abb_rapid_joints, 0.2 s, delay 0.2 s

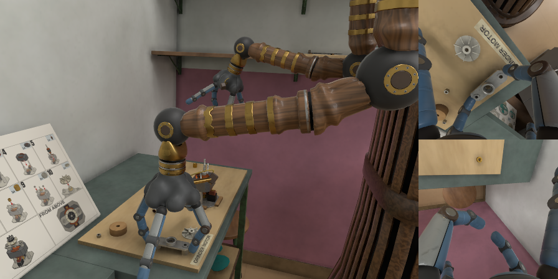R joints -16 -14 31 115 3 -78 32, 525 -426 248, 39 -16 -91, 63 -67 39, 24, tips 0 -22 163, 146 0 157, 0 22 163, -143 0 160. L joints 3 -9 -3 87 -1 -78 1, 448 239 38, 1 1 -100, -100 -3 -1, 89, tips 0 54 179, 146 0 158, 0 -55 179, -146 0 158. Torso joints 777. Base. Camera 199 815 471, 26 -93 -27, -96 -29 4
T_ROB_R: MoveAbsJ [-15.7,-14.3,31.1,115.3,3.2,-78.2,31.6], vmax, fine, tool0;
T_ROB_R: g_MoveTo 23.8;
T_ROB_R: Set_thumb [0.0,-21.9,162.9];
T_ROB_R: Set_index [146.1,0.0,157.4];
T_ROB_R: Set_middle [-0.2,21.6,162.8];
T_ROB_R: Set_ring [-143.2,-0.1,160.1];
T_ROB_L: MoveAbsJ [2.8,-9.3,-2.7,87.5,-0.8,-77.7,1.5], vmax, fine, tool0;
T_ROB_L: g_MoveTo 88.9;
T_ROB_L: Set_thumb [0.0,53.7,179.0];
T_ROB_L: Set_index [146.0,0.1,157.7];
T_ROB_L: Set_middle [0.2,-54.8,179.1];
T_ROB_L: Set_ring [-145.7,0.1,157.6];
Set_torso [777.2];
Set_base [0.0,0.0,0.0];

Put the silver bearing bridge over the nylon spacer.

T_ROB_R: g_MoveTo 23.6;
T_ROB_R: Set_index [146.3,0.0,157.4];
T_ROB_R: Set_middle [-0.3,21.7,162.7];
T_ROB_R: Set_ring [-147.0,-0.1,156.4];
T_ROB_L: g_MoveTo 71.8;
T_ROB_L: Set_thumb [0.0,41.3,175.3];
T_ROB_L: Set_index [137.8,0.1,164.8];
T_ROB_L: Set_middle [0.2,-35.7,173.5];
T_ROB_L: Set_ring [-138.7,0.1,163.6];
Set_base [-0.1,0.0,0.0];
